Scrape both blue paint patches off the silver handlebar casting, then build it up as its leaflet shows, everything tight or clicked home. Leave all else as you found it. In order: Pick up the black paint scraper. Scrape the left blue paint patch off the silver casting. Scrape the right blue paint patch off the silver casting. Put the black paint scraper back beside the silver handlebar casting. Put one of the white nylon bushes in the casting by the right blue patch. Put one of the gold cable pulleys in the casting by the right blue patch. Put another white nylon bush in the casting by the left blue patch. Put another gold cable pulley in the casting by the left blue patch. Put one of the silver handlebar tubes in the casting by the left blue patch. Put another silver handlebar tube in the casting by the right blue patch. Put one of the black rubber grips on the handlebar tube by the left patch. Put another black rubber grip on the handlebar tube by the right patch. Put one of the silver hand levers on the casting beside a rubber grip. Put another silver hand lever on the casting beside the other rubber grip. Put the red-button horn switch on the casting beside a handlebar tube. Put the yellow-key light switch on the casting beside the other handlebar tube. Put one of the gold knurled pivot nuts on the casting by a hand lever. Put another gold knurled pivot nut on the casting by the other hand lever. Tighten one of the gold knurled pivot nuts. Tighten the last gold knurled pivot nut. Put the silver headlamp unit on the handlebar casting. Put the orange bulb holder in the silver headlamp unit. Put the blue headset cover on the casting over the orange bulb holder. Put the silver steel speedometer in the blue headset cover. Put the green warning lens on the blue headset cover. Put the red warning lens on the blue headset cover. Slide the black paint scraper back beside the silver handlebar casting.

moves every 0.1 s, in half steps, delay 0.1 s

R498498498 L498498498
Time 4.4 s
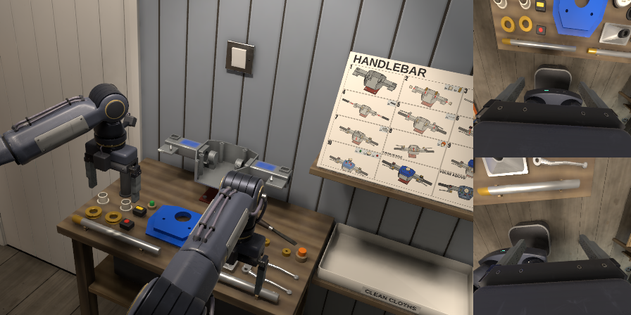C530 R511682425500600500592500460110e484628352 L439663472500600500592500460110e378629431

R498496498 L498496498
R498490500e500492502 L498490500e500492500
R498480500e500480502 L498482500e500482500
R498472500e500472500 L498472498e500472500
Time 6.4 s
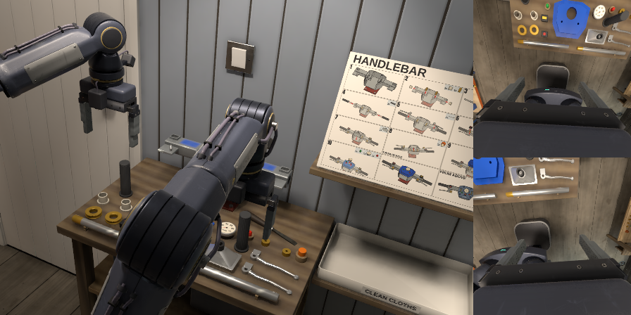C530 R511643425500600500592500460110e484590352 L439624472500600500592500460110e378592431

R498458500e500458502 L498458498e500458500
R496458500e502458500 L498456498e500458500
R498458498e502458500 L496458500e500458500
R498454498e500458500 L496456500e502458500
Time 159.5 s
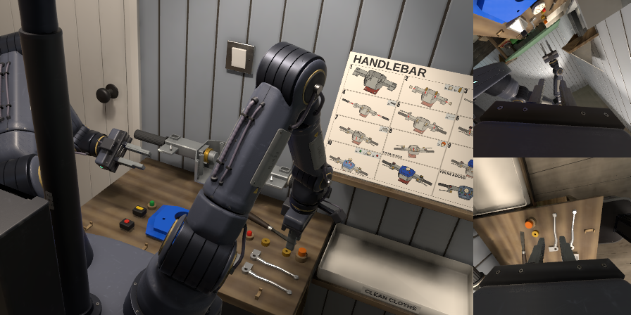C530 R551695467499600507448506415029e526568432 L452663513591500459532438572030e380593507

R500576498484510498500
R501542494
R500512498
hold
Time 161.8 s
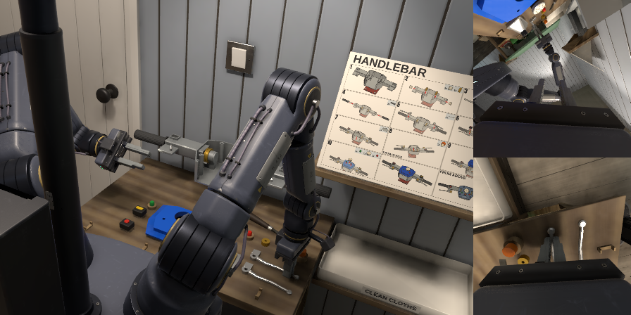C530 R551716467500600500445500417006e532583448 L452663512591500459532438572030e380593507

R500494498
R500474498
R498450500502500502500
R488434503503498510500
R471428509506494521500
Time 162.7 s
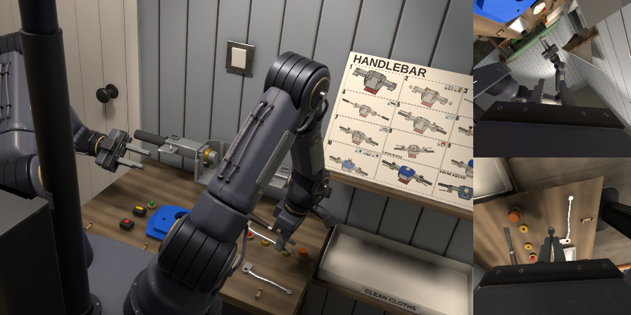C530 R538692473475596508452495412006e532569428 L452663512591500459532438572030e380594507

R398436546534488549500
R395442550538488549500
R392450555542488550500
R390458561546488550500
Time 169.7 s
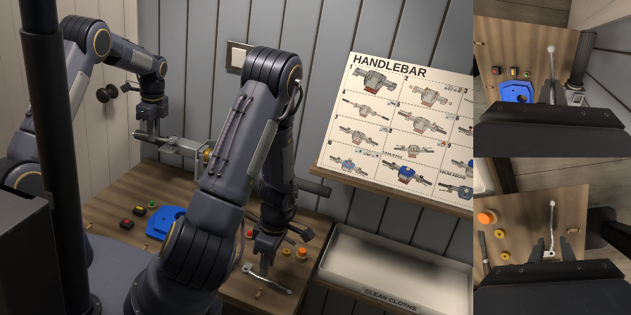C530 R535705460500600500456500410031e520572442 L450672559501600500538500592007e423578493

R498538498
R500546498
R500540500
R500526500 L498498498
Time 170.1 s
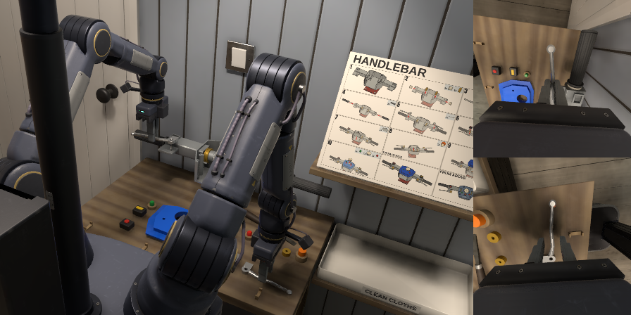C530 R535713460500600500456500410031e525579448 L450672559501600500538500592007e423578493

R500510498500500500469
R498502498
hold
hold
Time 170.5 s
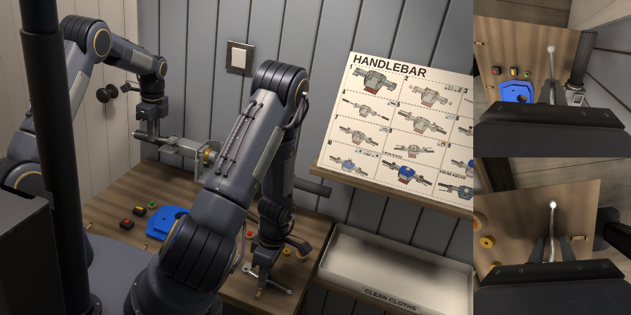C530 R535716460500600500456500410030e526580449 L449672559501600500538500592007e422578493

hold
hold
R500496498
R500474498 L498504500
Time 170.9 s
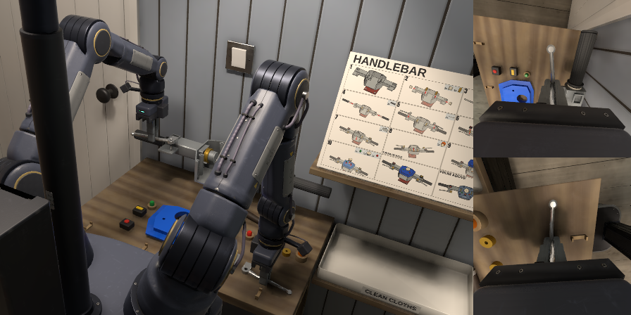C530 R535716460500600500456500410007e526580449 L449672559501600500538500592007e422578493

R498452502504500500500 L498510500
R494442515517498508500 L498514498
R490440529530494516500 L500516498500502500500
R490432549536492521500 L502516498
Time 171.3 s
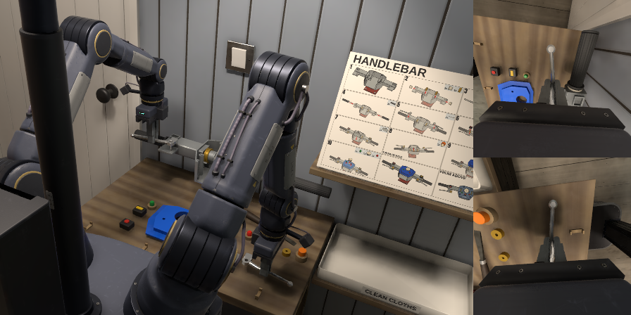C530 R534706462496600508457506410007e529571435 L449675559501600500538500592007e423579495

R490422569534494522500 L500516498
R492416580524494519500 L498514498502500502500
R494416582516494514500 L498512500
R498418582507496507500 L498508500502500502500
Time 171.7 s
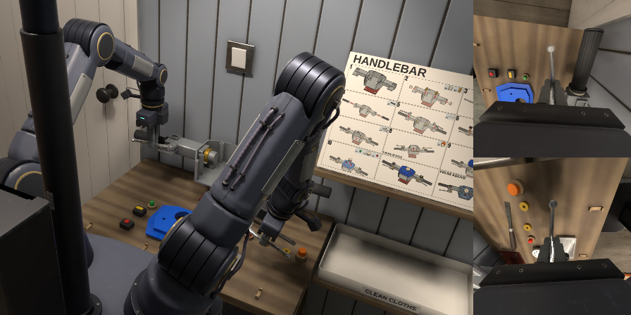C530 R533689477481594528460519410007e533567420 L449678559500600500539500592007e424580495

R508420582500498500500
R521428579491500493500 L498500498
R532436581485504488500
R547448580480506481500
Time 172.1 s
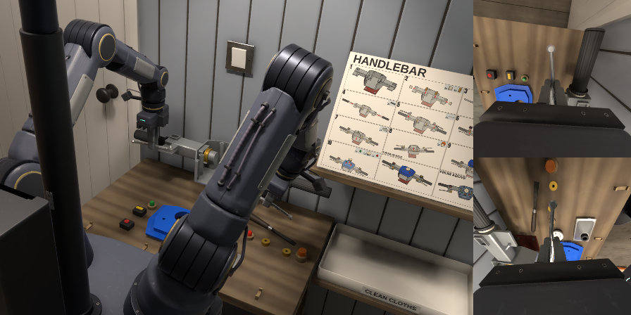C530 R535674493481594527461518410007e527565423 L449679559499600501539500592007e425580495

R559460574476508479500
R555480557476508481500
R545498540478506485500
R531518524483504490500
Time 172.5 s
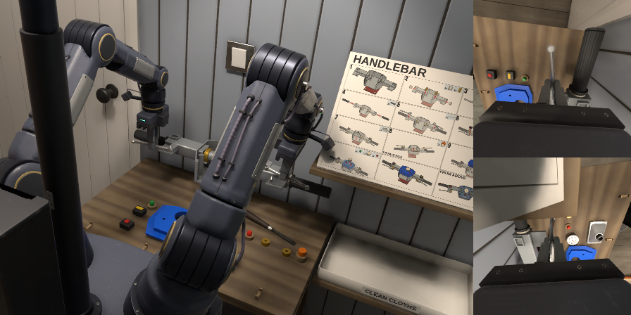C530 R546666509495599510458507410007e522570439 L449679559499600501539500592007e425580495

R517532510487504494500
R506524501
hold
hold
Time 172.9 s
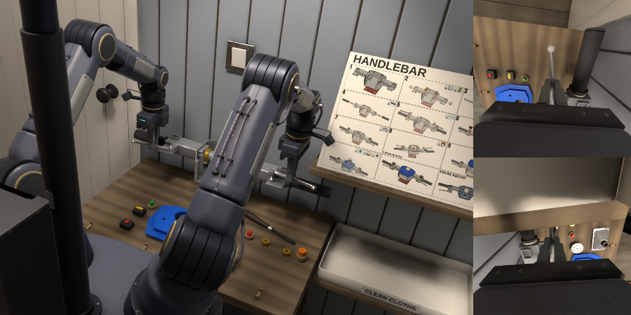C530 R551671513500600500456500410007e521577449 L449679559499600501539500592007e425580495

hold
hold
R498498498
hold
R496498498
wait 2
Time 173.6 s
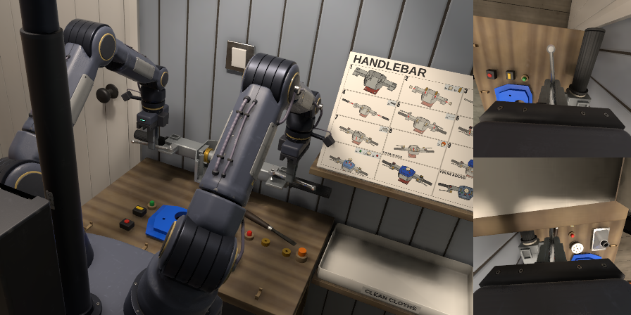C530 R551671512500600500456500410007e521577449 L449679559499600501539500592007e425580495

R500498498
hold
L498500498500500500519
hold
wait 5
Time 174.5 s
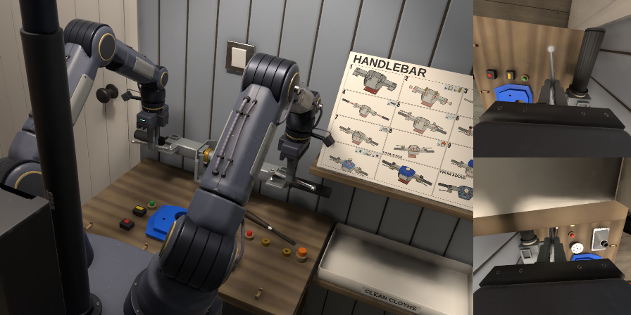C530 R551671512500600500456500410007e521577448 L449679559499600501539500592007e424580495

hold
hold
hold
R500502498 L500484498500502500500
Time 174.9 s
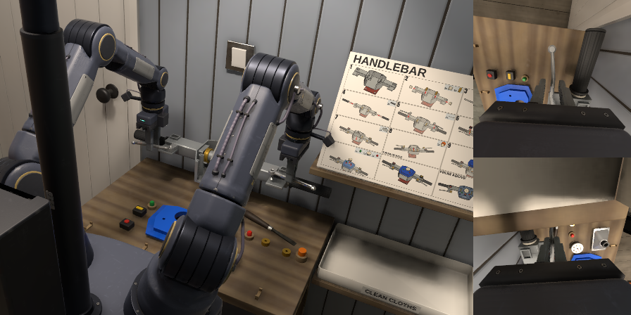C530 R551671512500600500456500410007e521577448 L449679559499600501539500592026e424580495

R502506500 L500460498500506500500
R502512500 L496456485502520502500
R500514498500500498500 L492476463502540502500
R498516498 L487500438502554502524
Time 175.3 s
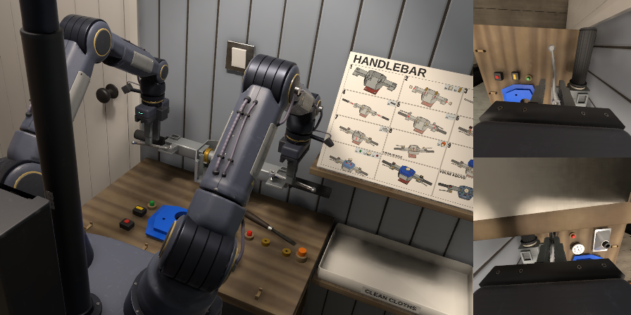C530 R551674513500600500456500410007e521578450 L449673555498600501554500584026e421575491

R498516498498500498500 L484518417500562502500
R500516498498500498500 L481532405500568504500
R500514498499500496500 L483542405499570506500
R500512498 L483546409498568504500
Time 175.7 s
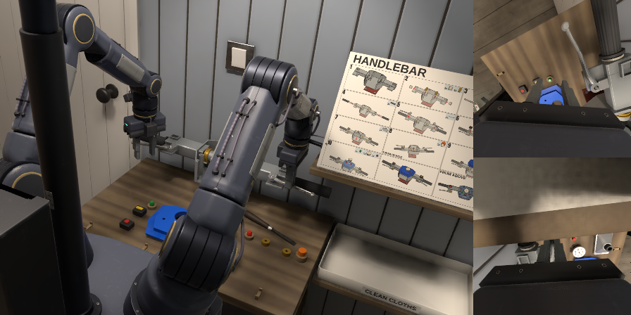C530 R551677513502600499456500410007e521579451 L445679536496600503588502548051e415569484

L483548411498568504500
L483550409498568502500
L483548407496568500500
L484546413494566499500
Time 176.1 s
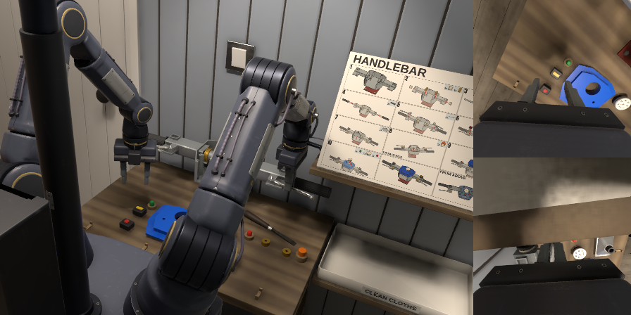C530 R551678513503600498456500410007e520580452 L441690516497600503600503497050e412567483

L485544424494564497500
L489544442494554497500
L492546463496542498500
L498536486498524498500
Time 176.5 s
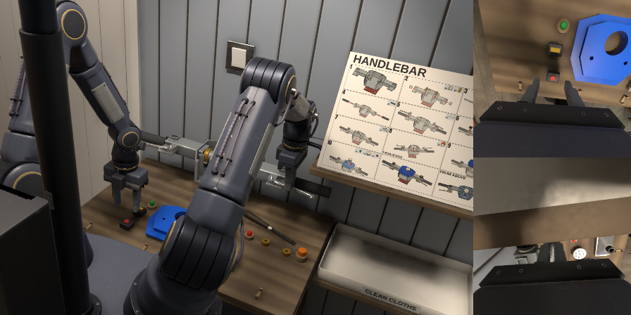C530 R551678513503600498456500410007e520580452 L439701504499600500590501457050e413570487

L499516494498510498500
hold
hold
hold
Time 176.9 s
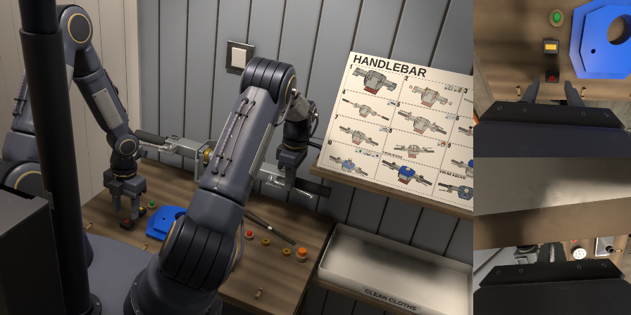C530 R551678513503600498456500410007e520580452 L439703503500600500588500453050e414571488

hold
L500518500
L500536500
L500542500
L500538498
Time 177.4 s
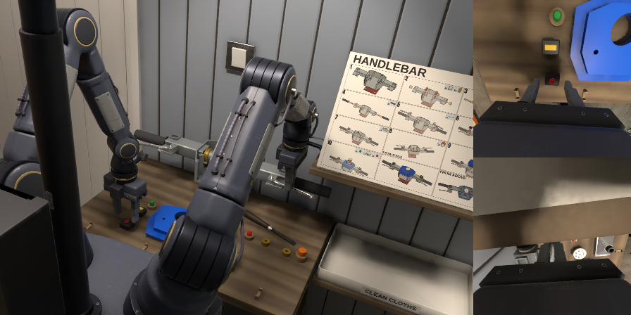C530 R551678513503600499456500410007e520580452 L439707504500600499588500453050e417574491

L500524498
R500498498500502500518 L500510500500502500460
L500504500500502500460
L498500498500500500460
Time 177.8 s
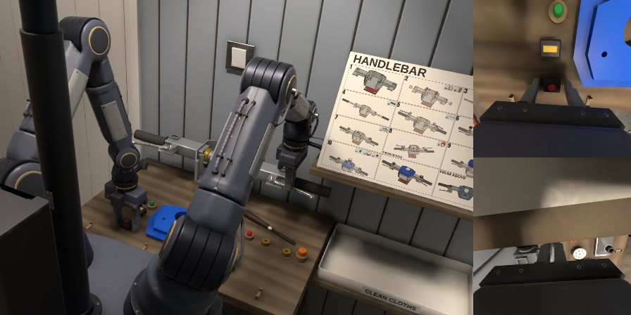C530 R551678513502600498456499410007e520580452 L439713504500600499588500452050e422578494

R500498500
L500498498500500500464
R498500498
R498496498 L498494498
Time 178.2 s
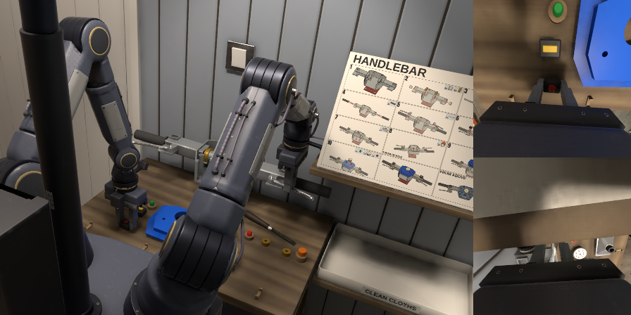C530 R551678513502600498455500411025e520580452 L439713504500600499588500452033e422578494

R496474498500496500500 L498474498
R494454497500492500500 L500454500
R481462492500478500500 L503448506
R463484485498462500524 L508448517496498498500
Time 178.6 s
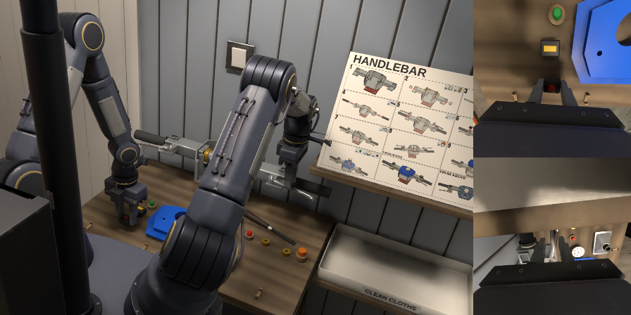C530 R550672513503600499460500408025e519577449 L439706504500600499588500452033e415573490

R440504481498450500500 L517448540497498496500
R420516478498444500500 L527446562497498496500
R409526483496440500500 L531444576
R407536489496438500500 L534440585500498498500
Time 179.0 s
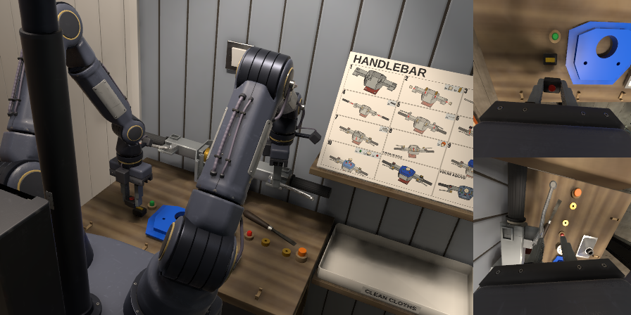C530 R536674509503600498498498400047e515573446 L444695514503600497588496454033e406571490

R408542495498436502500 L536438585
R410542497500436502500 L534438585
R408542497500436502500 L534438585502498500500
R404542496500436502500 L534436585
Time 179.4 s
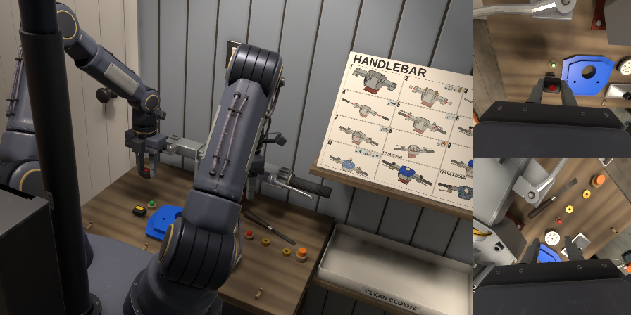C530 R516683508504600498545497411049e511574449 L451681534503600497589496454033e407573492

R404542494500438504500 L534440587504498502500
R406538493500440504500e487520527 L534444587504496502500
R414536494500440504500 L533448589504496502500
R428530497501448506500 L531456588
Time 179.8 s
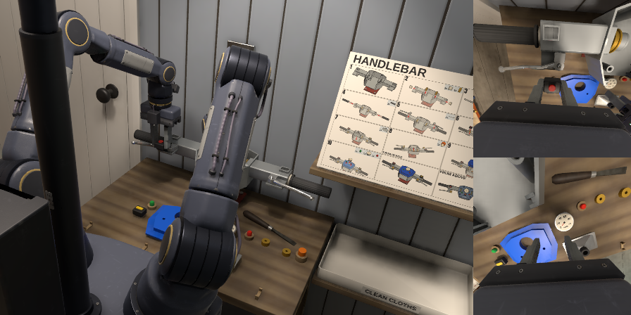C530 R495692507502600499581498442049e507578455 L459668553502600498590498456033e414580498

R456518497501470504500 L527468576504498502500
R486504498500490502500 L521484557
L514508534502498502500
L506530517
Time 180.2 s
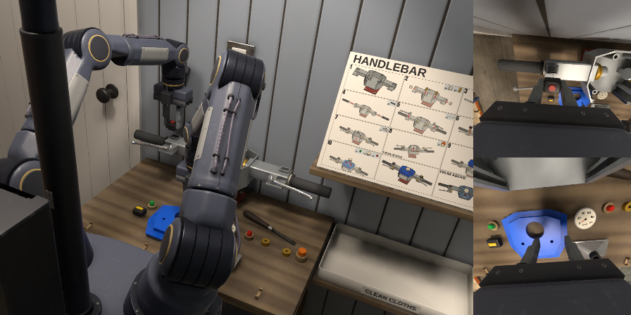C530 R487696507500600500591500459049e506579457 L464663567501600499590499457033e421588504

L501524504
hold
L498498498
hold
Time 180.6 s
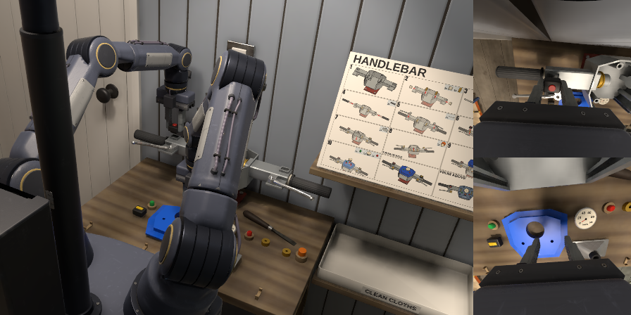C530 R487696507500600500591500459049e506580457 L465667570500600500591500458033e422592506

hold
hold
L502498496
R502500498
hold
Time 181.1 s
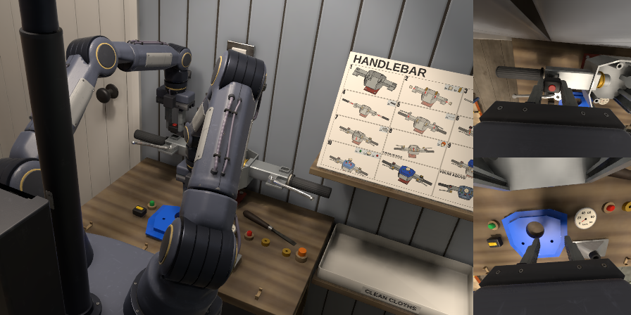C530 R487696507500600500591500459049e506580457 L465667570500600500591500458033e423592506

hold
hold
R463500508 L500508496
R427502519 L500516496500498500500
R406504527 L498518498
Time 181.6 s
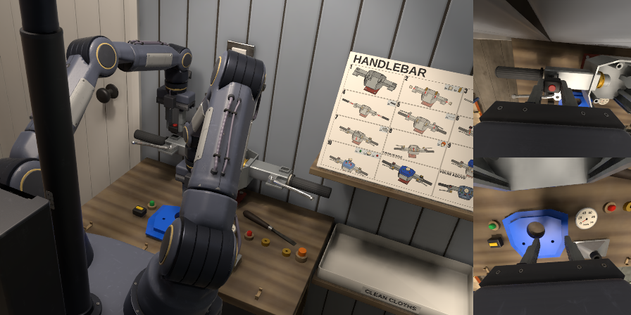C530 R484696508500600500591500459049e504580458 L465668570500600500591500458033e423592506

R400504528 L500514500
R398506526 L500508498
R400506526
R406506525
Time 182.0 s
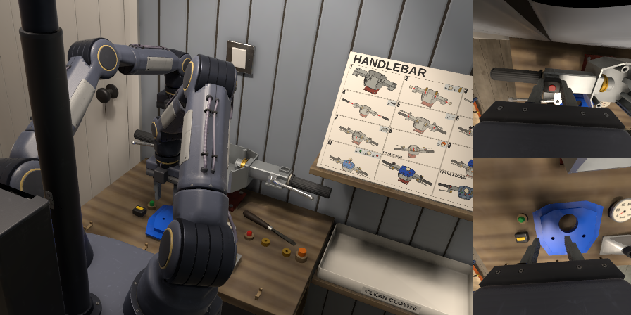C530 R463697514500600499591500459049e491585463 L465672570500600500591500459033e423593507

R421508521
R450518512502500500500
R473528505
R492520501
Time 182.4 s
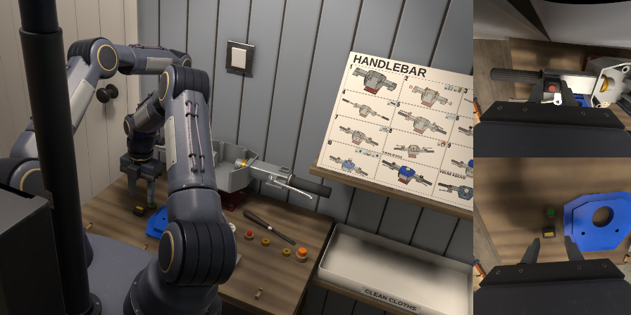C530 R446700519500600499591500459049e479593467 L465672570500600500591500459033e423593507

hold
hold
hold
hold
R500516498
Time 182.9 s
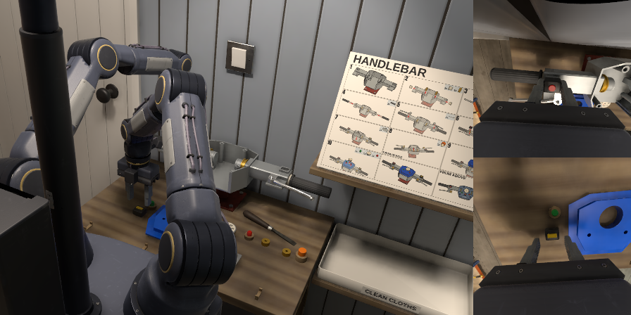C530 R445703519500600500591500459049e478594468 L465672570500600500591500459033e423593506

R502534498
R502542498
R502538498
R502526498
